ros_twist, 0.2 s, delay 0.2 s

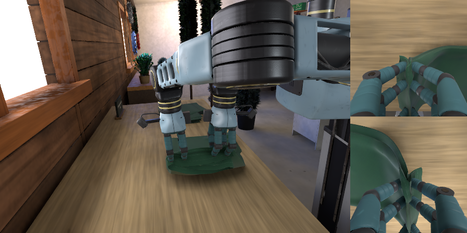R 318 99 115, 8 1 -100, -21 98 0, 3, tips 19 -11 129, 19 8 128, -19 7 128, -19 -9 128. L 438 126 116, -6 -1 -100, 21 -98 0, 4, tips 18 11 128, 19 -9 128, -19 -9 128, -19 8 128. Base. Camera 359 672 412, 13 -94 -31, -99 -12 -6

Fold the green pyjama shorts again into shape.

right_twist: {linear: {x: 0.021, y: -0.088, z: 0.067}, angular: {x: 0.00, y: 0.00, z: 0.00}}
right_gripper: {position: 0.000}
right_thumb: {thumb_x: 0.000, thumb_y: 0.000, thumb_z: 0.000}
right_index: {index_x: 0.000, index_y: 0.000, index_z: 0.000}
right_middle: {middle_x: 0.000, middle_y: 0.000, middle_z: 0.000}
right_ring: {ring_x: 0.000, ring_y: 0.000, ring_z: 0.000}
left_twist: {linear: {x: 0.021, y: -0.089, z: 0.068}, angular: {x: -0.04, y: 0.03, z: 0.00}}
left_gripper: {position: 0.000}
left_thumb: {thumb_x: 0.000, thumb_y: 0.000, thumb_z: 0.000}
left_index: {index_x: 0.000, index_y: 0.000, index_z: 0.000}
left_middle: {middle_x: 0.000, middle_y: 0.000, middle_z: 0.000}
left_ring: {ring_x: 0.000, ring_y: 0.000, ring_z: 0.000}
cmd_vel: {linear: {x: 0.000, y: 0.000}, angular: {z: 0.00}}
